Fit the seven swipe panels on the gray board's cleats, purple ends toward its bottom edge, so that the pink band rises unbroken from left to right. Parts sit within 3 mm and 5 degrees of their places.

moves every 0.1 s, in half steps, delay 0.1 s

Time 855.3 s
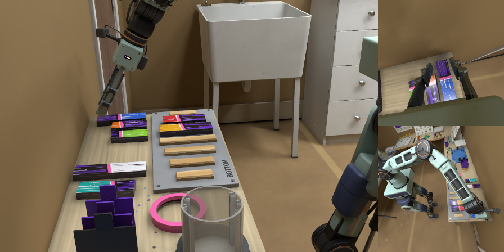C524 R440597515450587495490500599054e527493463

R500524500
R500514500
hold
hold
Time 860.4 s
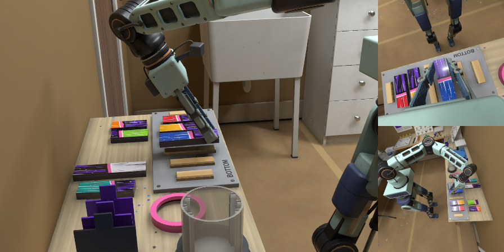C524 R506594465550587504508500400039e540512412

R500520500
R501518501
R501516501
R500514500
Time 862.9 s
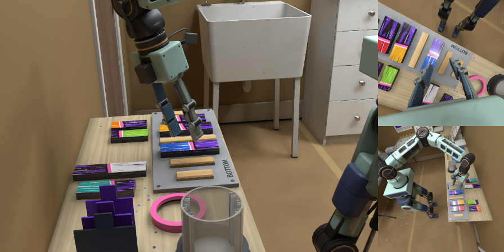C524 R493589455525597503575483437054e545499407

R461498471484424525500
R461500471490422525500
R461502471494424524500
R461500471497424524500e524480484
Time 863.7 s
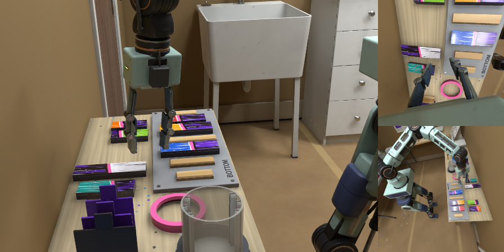C524 R475589442485599501588513547054e555486401

R458500471515426526500
R456502469520426525500
R456502469523426525500e512498489
R455504465525430526500
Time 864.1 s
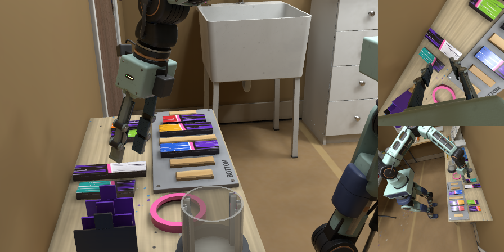C524 R466589435467594500546516587054e558483400

R457506466527436524500
R465512472523448520500
R473514481516462515500
R486508491509480508500
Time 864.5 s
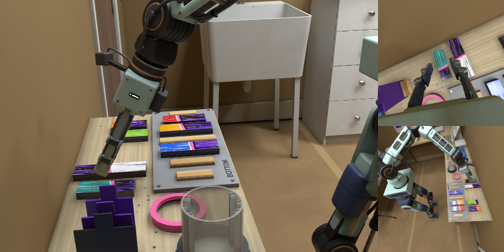C524 R458591429452588499503503600054e559484397

hold
R499498499
hold
R500504500
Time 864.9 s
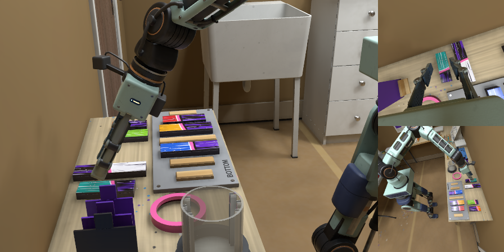C524 R457591428450587499497500600054e559485397

R501526501
R503546503500502500500e490532495
R503550503
R503540500
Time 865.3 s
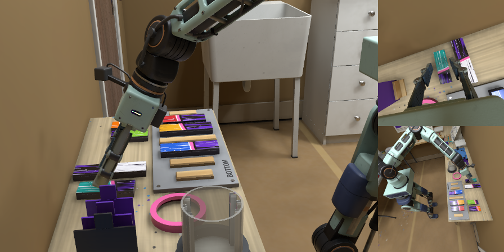C524 R457598428451587499498500600054e558489397

R501522501
hold
hold
hold
R500500500500500500460
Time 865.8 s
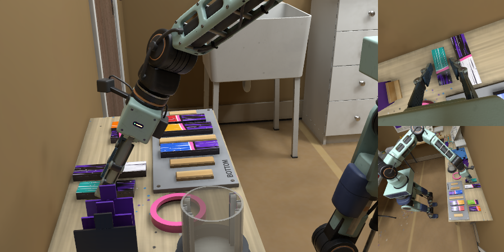C524 R457602429451587499498500600054e557492397

R499500499500500500460
R499502499500500500460
R500502500500500500460
R500502500500500500490
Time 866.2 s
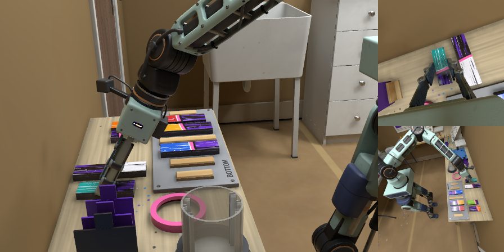C524 R457602428450587499498500600039e557492397

R500502500500500500490
R500502500500500500490
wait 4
R501486501
R501470501
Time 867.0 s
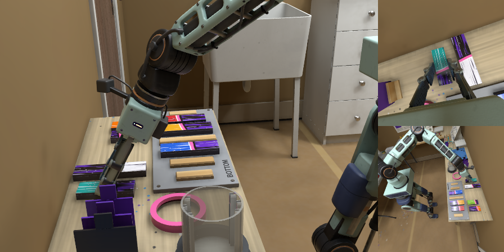C524 R457602428450587499498500600039e557492397

R508454503
R522448510500498500500
R555458529e530456495
R587474546500496500500e535460491
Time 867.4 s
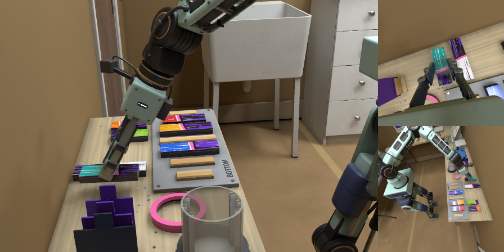C524 R461592430450587499497500600039e560485397

R605488554500494500500e533466492
R606496556499494499500e526482490
R606504556
R599508551501496499500
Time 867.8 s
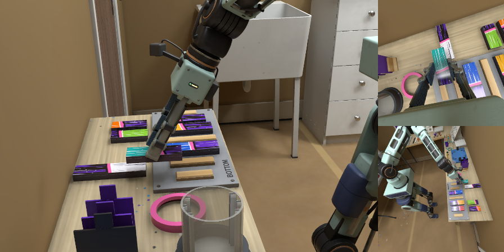C524 R483590442450587496494501600039e567478394

R578512543501496499500
R555518531
R529514517
R510506505
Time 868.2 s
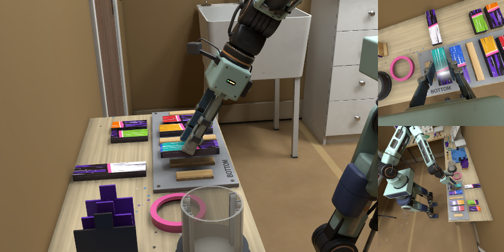C524 R499593451450587496492500600039e568479393

R501500501500500500500
R500500500
hold
R500502500
R500510500
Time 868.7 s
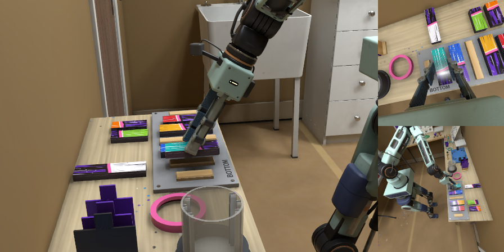C524 R499593451450587495492500600039e568480393

R499518501
R500520503e493524493
R500518500
R500516497
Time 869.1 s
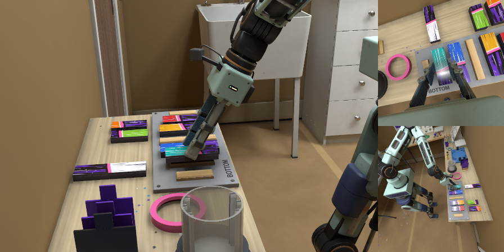C524 R499596451450587496492500600039e567483392

R500516500
R500514500
R500514500
hold
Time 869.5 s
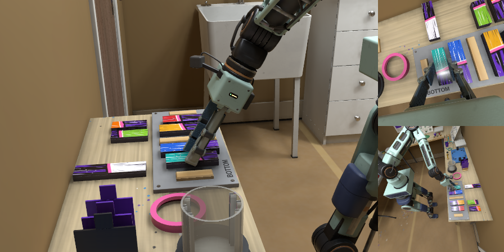C524 R499600451450587495491500600039e566487392

hold
R500506500499500499510
R500506500499500499504
hold
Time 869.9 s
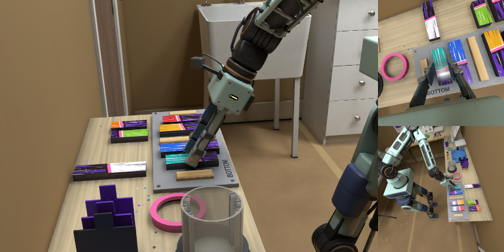C524 R499600451450587495491500600041e565487391

hold
hold
hold
hold
R500486500
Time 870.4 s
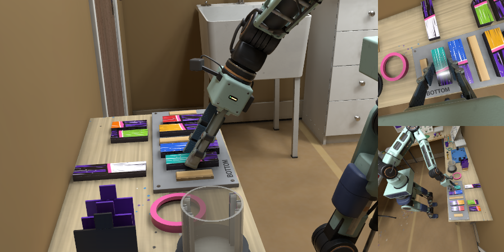C524 R499601451451587495491501600043e565488392

R500470500
R496458501
R483452499
R449460494e501468516
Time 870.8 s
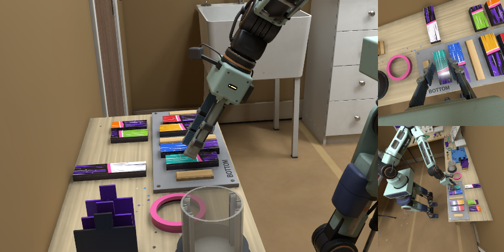C524 R498594451451587495492501600043e567482393

R411472491500502500500e482486522
R390488491e465502526
R384496491e455516527
R386502489501500501500
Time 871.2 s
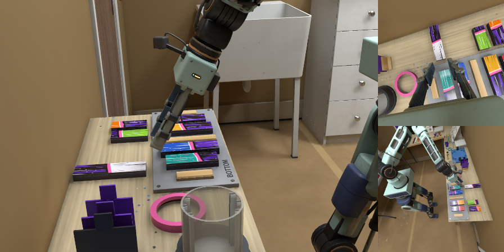C524 R479588449451587496492501600043e563478398

R397508490
R418514493
R444516494
R472512496
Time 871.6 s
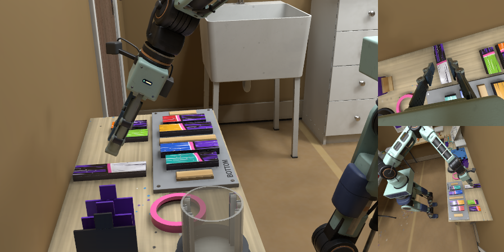C524 R458590447451587496492500600043e553484404

hold
hold
hold
R500516500500500500511
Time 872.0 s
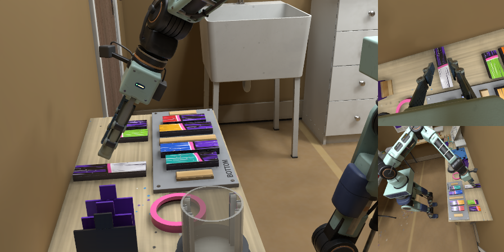C524 R456591447450587496492500600043e551486405

R500530500
R500536500e493528495
R501532499
R501532499
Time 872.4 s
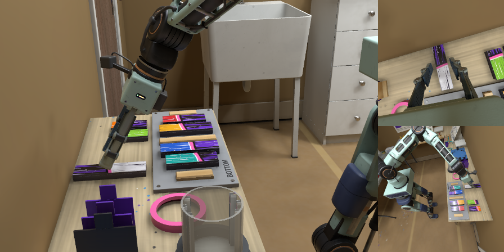C524 R456597447450587496492500600054e550490404

R500530500
R500520500
hold
hold
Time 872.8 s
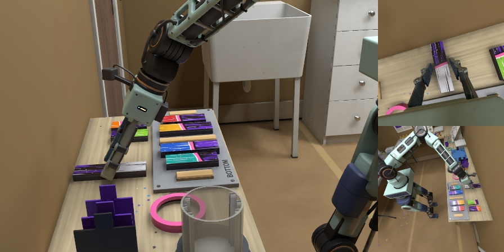C524 R456602447450587496492500600054e549494404

R500500500500500500460
R500500500500500500460
R500500500500500500460
R500500500500500500460
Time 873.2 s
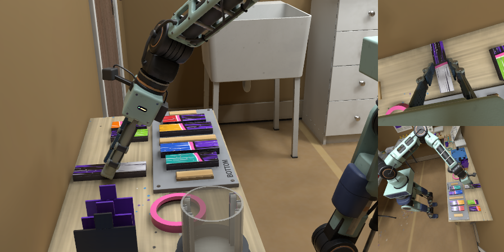C524 R456602447450587496492500600040e549494404

R500500500500500500490
R500500500500500500490
R500500500500500500490
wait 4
R500486500
R501470499500502500500
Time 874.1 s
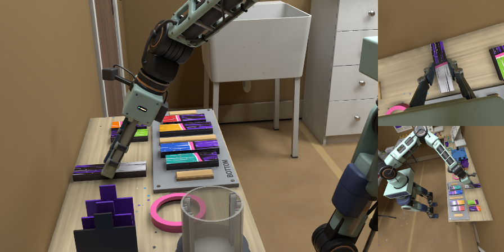C524 R456602447450587496492500600039e549494404

R507456499496508496500
R515454502492518491500
R531452507483538483500e515456505
R546454510474558477500e517458504
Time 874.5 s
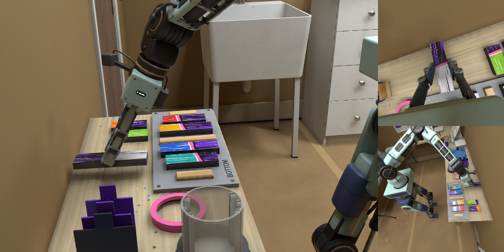C524 R458594447452588497499503600039e551486405

R552458513473568473500e514466504
R552462516475572472500e510478502
R550470520479574473500e506490500
R551474521482576473500
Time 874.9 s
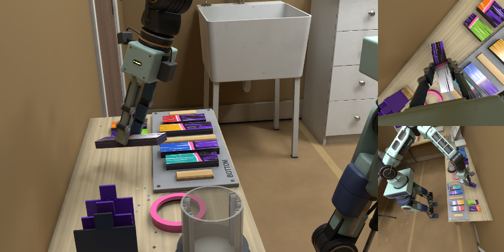C524 R468585449468595498547518587039e554479406

R550480523486576472500
R547484525489576472500
R547488528494578473500e486522502
R548490530497578473500e483528502
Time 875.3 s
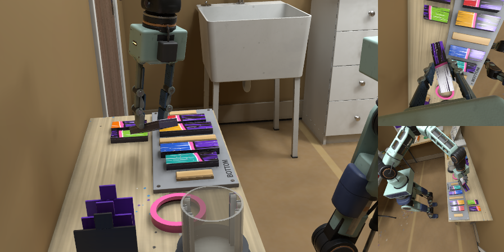C524 R479580454487599500589512545039e554479406

R548494530500578473500e480532505
R545496529504578475500
R545500532508578476500
R543502534511578477500
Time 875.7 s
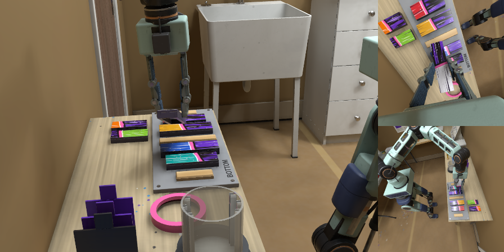C524 R489578461507600502599493487039e550485407

R542506538516576475500
R537514539518576476500
R529524541524574476500
R516534542527574476500
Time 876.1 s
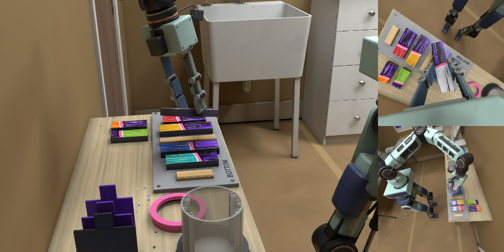C524 R498580469526596503573482434039e544493411

R495544534530570479500
R476548524531564481500
R471542515526552485500
R475532509519536491500
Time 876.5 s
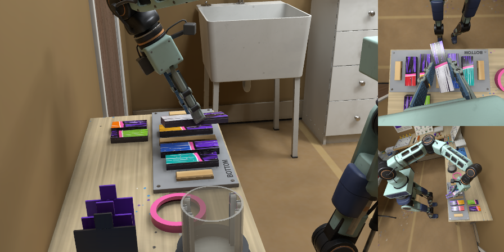C524 R498589477545589505526492404039e535509421

R484518503510520496500
hold
R500500500501502501500
hold
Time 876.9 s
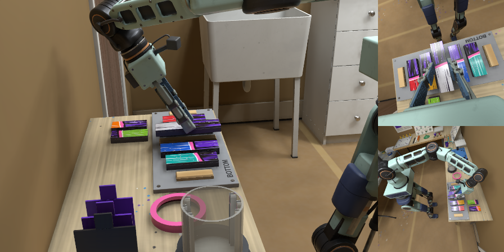C524 R494593478550587504509500400039e531514428

hold
R496508498500496500500
R495518497
R496522498
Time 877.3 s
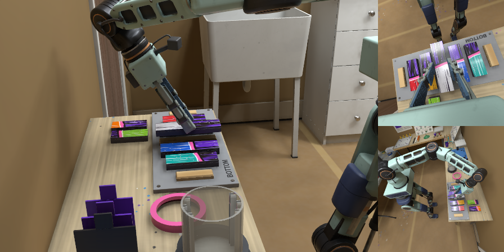C524 R494594478549587505509500400039e532515428

R500520500
R500516500
R500516500
R500516500500498500500
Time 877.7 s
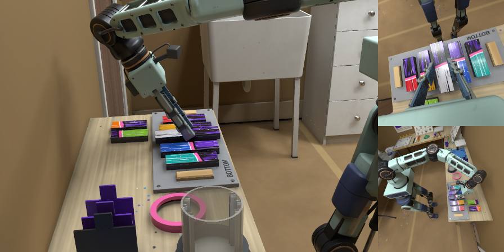C524 R494598477550587505510501401039e531517429

R500514500
R499508499
hold
hold
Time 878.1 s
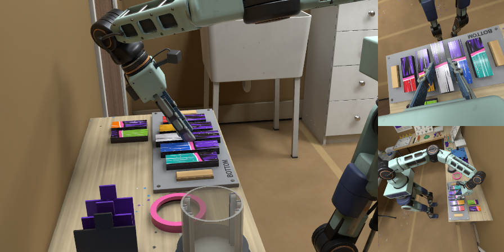C524 R494600478550587506511500401039e531518429

R499506499500500500510
R499506499500500500504
R500502500
hold
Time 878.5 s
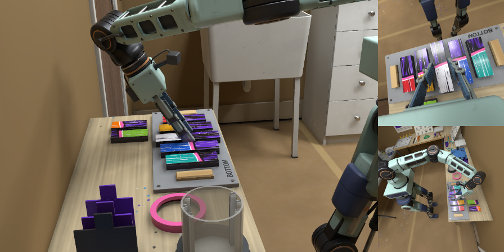C524 R494601477550587506511500401046e531519429

hold
hold
hold
hold
R500486500
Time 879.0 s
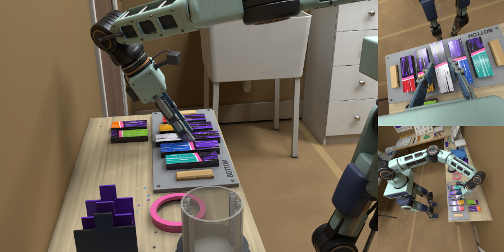C524 R494601477550587506511501401043e531519429

R500470500e502490496
R499458501496494504500
R498458504490482506500
R491464514480462510500
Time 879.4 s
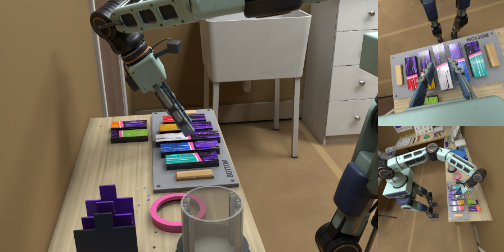C524 R493594478548588505514498401043e532516428

R484472525471444515500
R482482534468434521500
R481490536470428524500
R480496534475426523500
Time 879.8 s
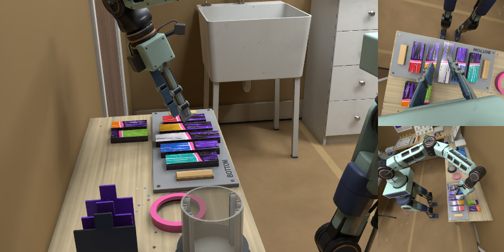C524 R490589484533594504555484418043e532506426

R480500531479426521500
R478500533482424524500
R476502530484422525500
R474502525490422525500
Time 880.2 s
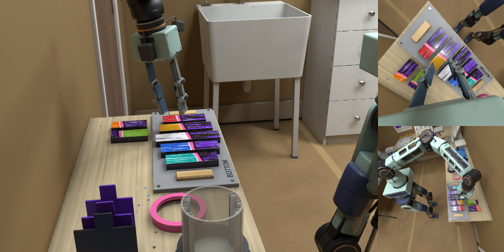C524 R485589491514599502592487464043e533497428

R475502523493422525500e506472510
R472502522497422524500e508472512
R470502521500424524500e505470517
R468502518504422526500
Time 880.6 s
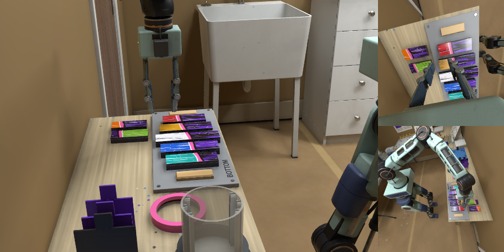C524 R479589496495600501597505522043e534490431

R466504517508422527500
R465504515513424526500
R465504515515426526500e500482521
R462504515518426527500e499486523
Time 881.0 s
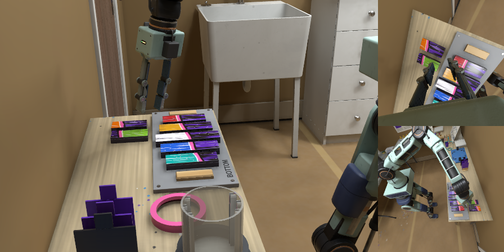C524 R472590499475597499567518572043e534483436

R461504513522424528500e496492525
R458504513527428527500e495498521
R460506512527436524500e493506517
R465504509523448520500e492512515
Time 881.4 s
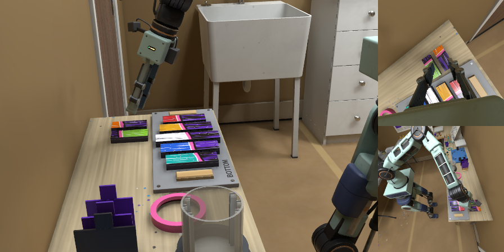C524 R463591502457590497517511598043e534482441

R473502508517462517500e494512508
R484500503509480510500e496508504
R496500501504494504500e499502501
hold
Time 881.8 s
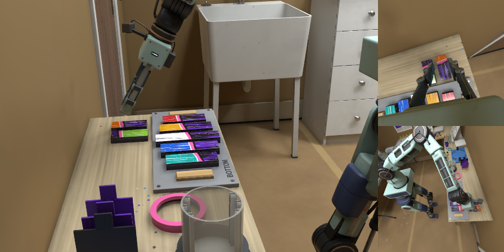C524 R458591504449586496493501600043e532484443

hold
R501516499500500500507
R503530500
R501534501
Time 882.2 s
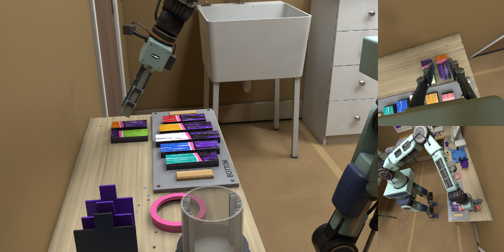C524 R458593503449586496493500600046e532485443

R501532501
R500534500
R500530500
R500518500
